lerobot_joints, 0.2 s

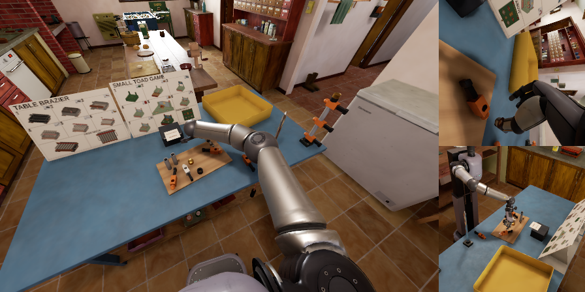R joints 91 13 67 58 -121 -80 67, 640 -127 104, -17 -40 -90, 93 -38 -1, 27, tips 13 12 104, 12 66 105, 6 36 62, -8 34 55. Torso joints 828. Base. Head -15 49. Camera 128 -21 658, 64 -17 -75, -26 -97 0
{"j1.pos": 91.1, "j2.pos": 13.2, "j3.pos": 67.2, "j4.pos": 57.8, "j5.pos": -121.1, "j6.pos": -79.7, "j7.pos": 67.1, "grip.pos": 33, "thumb_x.pos": 12.9, "thumb_y.pos": 11.9, "thumb_z.pos": 104.4, "index_x.pos": 12.3, "index_y.pos": 66.2, "index_z.pos": 105.4, "middle_x.pos": 5.5, "middle_y.pos": 36.2, "middle_z.pos": 62.4, "ring_x.pos": -8.1, "ring_y.pos": 34.0, "ring_z.pos": 55.2, "t1.pos": 827.8, "forward.pos": 0.0, "left.pos": 0.0, "turn_left.pos": 0.0, "pan.pos": -15.0, "tilt.pos": 48.6}

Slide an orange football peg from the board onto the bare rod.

{"j1.pos": 89.8, "j2.pos": 10.7, "j3.pos": 67.4, "j4.pos": 54.0, "j5.pos": -120.7, "j6.pos": -78.4, "j7.pos": 67.6, "grip.pos": 34, "thumb_x.pos": 13.0, "thumb_y.pos": 11.8, "thumb_z.pos": 104.4, "index_x.pos": 13.1, "index_y.pos": 66.5, "index_z.pos": 105.4, "middle_x.pos": 5.5, "middle_y.pos": 36.2, "middle_z.pos": 62.5, "ring_x.pos": -8.1, "ring_y.pos": 33.4, "ring_z.pos": 54.7, "t1.pos": 827.8, "forward.pos": 0.0, "left.pos": -0.2, "turn_left.pos": 0.0, "pan.pos": -14.9, "tilt.pos": 48.6}
